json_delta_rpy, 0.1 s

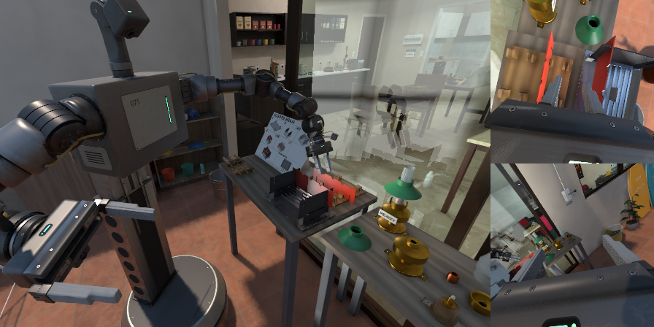R 444 -431 391, 93 32 -17, 28 -94 -21, 110. L 692 344 145, 35 -32 -88, -67 -75 0, 40. Base. Camera 683 -586 634, -33 83 -45, 94 34 -4

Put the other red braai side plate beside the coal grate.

{"left": {"position": {"x": 2.3, "y": 2.9, "z": -3.3}}}
